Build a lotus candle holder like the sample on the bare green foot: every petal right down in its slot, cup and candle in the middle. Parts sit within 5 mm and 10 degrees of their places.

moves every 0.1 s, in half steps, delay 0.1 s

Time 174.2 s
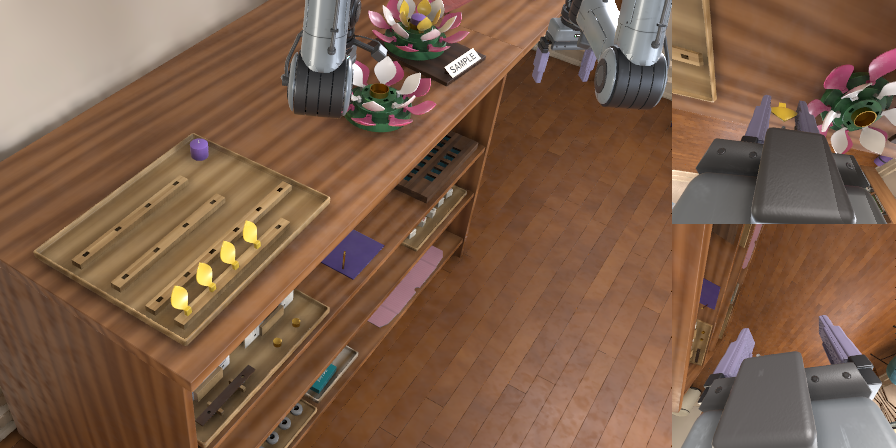C543 R636727610500600500599500515094e631668519 L517739598498600500544501590036e505672512

L546502611503496503500
L546504604503496503500
L542508595503498503500
L532516578503498503500
L524522557
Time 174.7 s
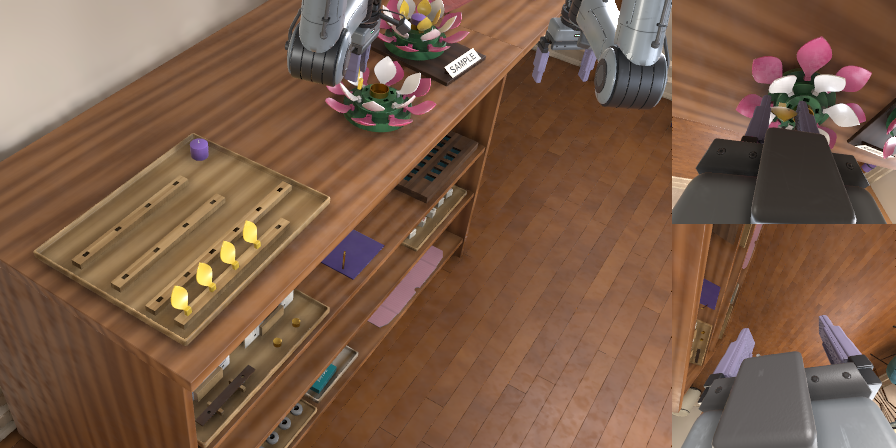C543 R636727610500600500599500515094e631668519 L529741626495600502542500591036e507674541

L516526534
L506524515500500500500
L501518502
hold
hold
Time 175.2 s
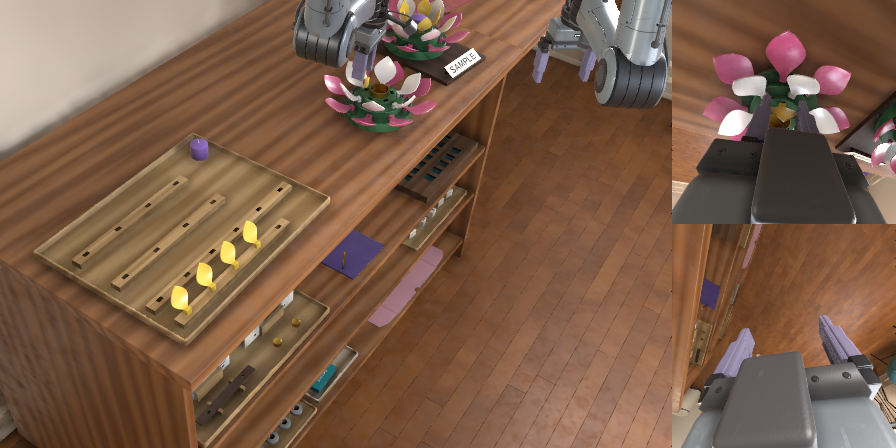C543 R636727610500600500599500515094e631668519 L531746633494600502541500591036e508673547

L500500500
hold
L500502500
L502504499
L502508499
L502508499
L500508500
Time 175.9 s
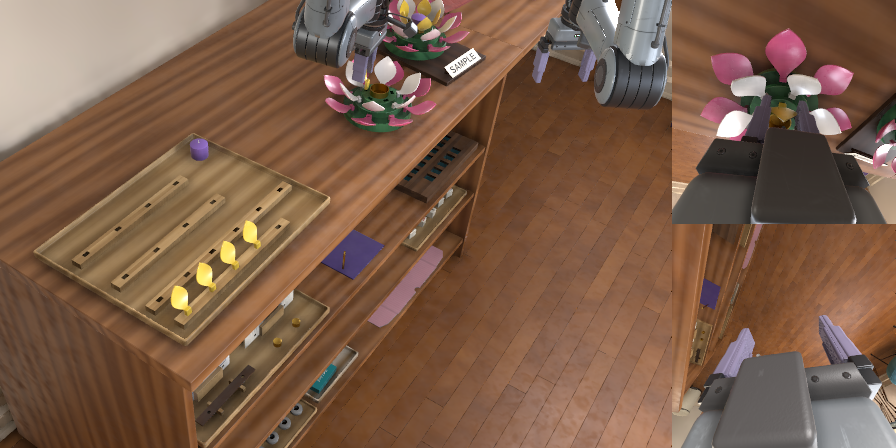C543 R636727610500600500599500515094e631668519 L532748633494600503541500591036e508673547

L500508500498498496500
L498510501497498493500
L500512500498500494500
L500512500498502496500
L500508500
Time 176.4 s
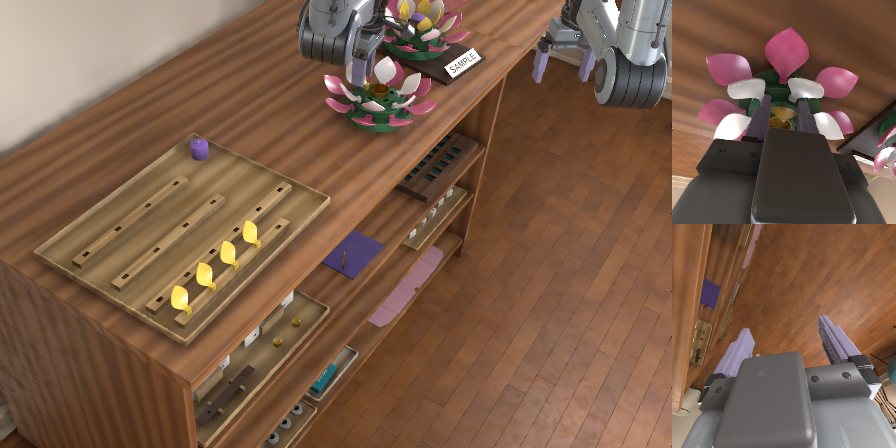C543 R636727610500600500599500515094e631668519 L532750633498600501541500591036e511673548

L500506500
hold
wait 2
L500500500
hold
hold
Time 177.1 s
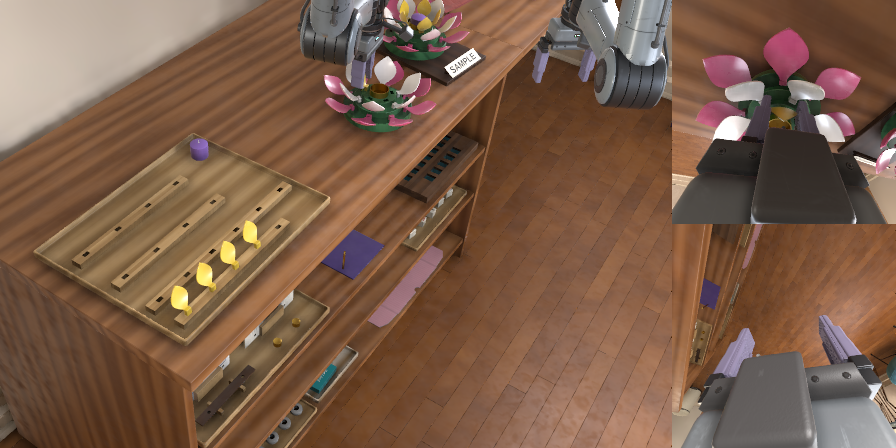C543 R636727610500600500599500515094e631668519 L531751633499600501541500591036e511673548

hold
L500500500500500500511
hold
hold
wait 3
L500494500
